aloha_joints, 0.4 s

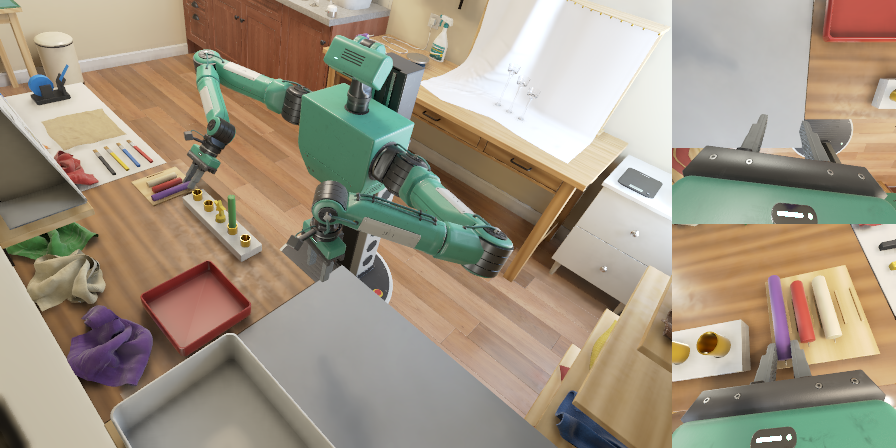R joints 101 74 -111 141 -136 68 -102, 494 -298 823, 65 1 -76, 1 -100 -1, 21. L joints 115 63 -95 112 107 -101 40, 502 332 973, 1 0 -100, -17 -99 0, 48. Torso joints 463. Base. Camera 1012 760 1727, -58 -46 -67, -71 69 14
[2.002, 1.101, -1.662, 1.955, 1.859, -1.761, 0.704, 0.44, 1.768, 1.291, -1.936, 2.465, -2.366, 1.188, -1.782, 0.19, 0.463, 0.000, 0.000, 0.000]

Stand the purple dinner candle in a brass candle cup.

[2.002, 1.101, -1.662, 1.956, 1.859, -1.761, 0.704, 0.44, 1.795, 1.293, -1.912, 2.469, -2.315, 1.208, -1.804, 0.12, 0.463, 0.000, 0.000, 0.000]
